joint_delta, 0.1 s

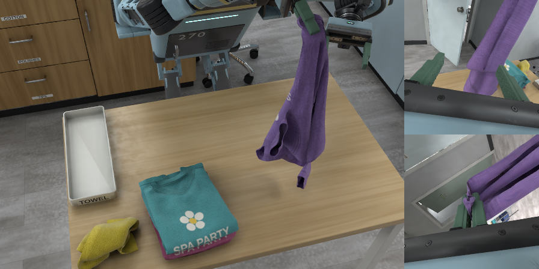R joints 149 -7 -61 56 45 -83 -29, 658 74 1307, 90 16 -39, -42 18 -89, 5. L joints 128 74 -72 127 -120 39 44, 564 242 1124, 86 -47 -21, -48 -88 1, 90. Torso joints 318. Base. Camera 1325 -328 1828, -64 17 -75, 24 97 1

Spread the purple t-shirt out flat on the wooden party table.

R502497500494502500497501 L500499500500500501500500 B500500500
